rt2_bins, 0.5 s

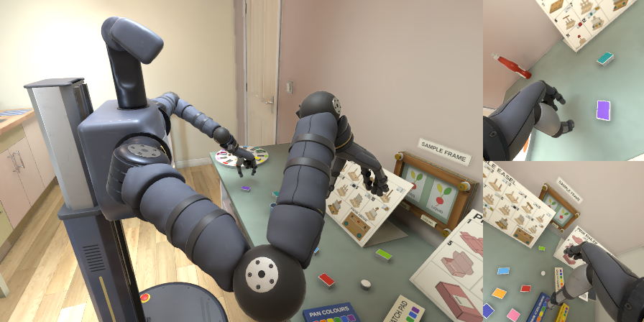R 521 -282 291, 0 0 -100, 100 0 0, 96, tips 15 -12 123, 21 106 124, 4 106 125, -13 107 122, -28 104 102. L 442 330 49, 2 0 -100, -100 -1 -2, 24, tips 15 -20 125, 15 -74 126, 6 -43 74, -10 -40 66, -21 -39 60. Base. Camera 158 -736 604, 21 89 -41, 97 -24 -2

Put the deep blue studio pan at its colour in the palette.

0 128 128 128 128 128 128 0 128 128 128 128 128 128 128 128 128 128 128 128 128 128 128 119 31 127 129 129 117 192 128 128 128 128 128 128 128 128 128 128 128 128 128 128 128 128 128 128
